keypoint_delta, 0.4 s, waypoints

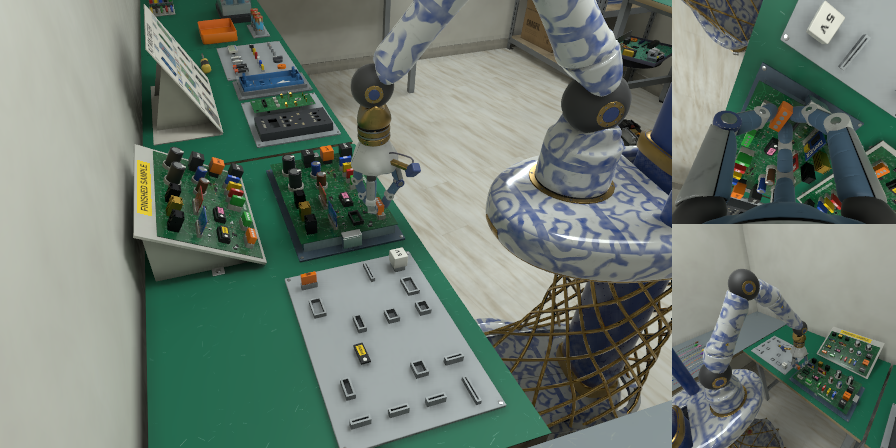R 69 611 843, 6 100 2, -96 6 -29, 15, tips 0 -17 147, 11 9 145, -12 9 145. Base. Camera 697, -1 62 79, 100 2 0

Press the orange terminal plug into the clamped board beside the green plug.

R506519537490501499518500507t500507497i496494498m505495497 B500500500
